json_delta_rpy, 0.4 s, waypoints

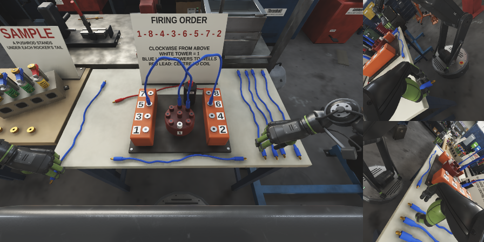R 309 -320 911, 1 -1 -100, 0 100 -1, 40, tips 15 19 124, 24 74 125, 6 74 125, -10 40 66, -21 39 59. L 225 458 866, -4 0 -100, 6 100 0, 10, tips 15 -32 124, 24 -57 125, 6 -57 125, -10 -40 62, -21 -40 56. Base. Head 0 57. Camera 90 1 1428, 54 0 -84, 0 -100 0

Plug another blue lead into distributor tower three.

{"right": {"rotation": {"roll": 0.1, "pitch": 0.1, "yaw": 0.0}, "thumb": {"thumb_x": 0.0, "thumb_y": 0.3, "thumb_z": -0.2}, "index": {"index_x": 0.2, "index_y": 0.6, "index_z": -0.4}, "middle": {"middle_x": 0.0, "middle_y": -0.1, "middle_z": 0.0}, "ring": {"ring_x": -0.1, "ring_y": -0.1, "ring_z": 0.0}, "little": {"little_x": 0.3, "little_y": 0.0, "little_z": 0.0}}, "left": {"position": {"x": 0.1, "y": 0.0, "z": 0.0}, "grip": 0.16, "thumb": {"thumb_x": -0.1, "thumb_y": 3.7, "thumb_z": 0.1}, "index": {"index_x": 0.1, "index_y": -3.8, "index_z": 0.0}, "middle": {"middle_x": 0.3, "middle_y": -3.9, "middle_z": 0.1}, "ring": {"ring_x": 0.0, "ring_y": 0.0, "ring_z": 1.0}, "little": {"little_x": 1.0, "little_y": 0.0, "little_z": 0.0}}}
